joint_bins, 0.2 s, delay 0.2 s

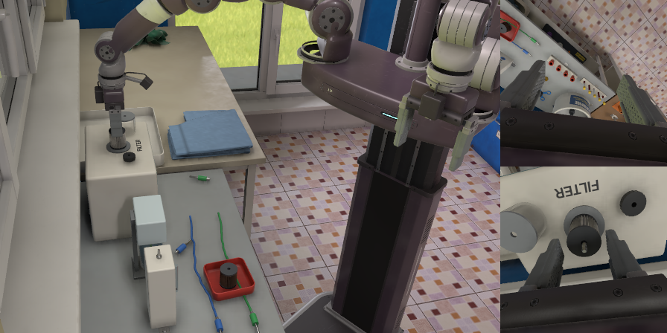R joints 46 64 25 42 0 49 -13, 432 -570 281, 0 0 -100, 54 84 0, 56. L joints 10 -7 22 116 0 49 -10, 340 235 546, 0 0 -100, 0 100 0, 94. Torso joints 936. Base. Camera 1147 528 1019, -63 -54 -55, -68 73 6

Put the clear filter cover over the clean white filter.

143 127 127 129 128 129 113 206 128 128 128 128 128 128 128 255 128 128 128 128
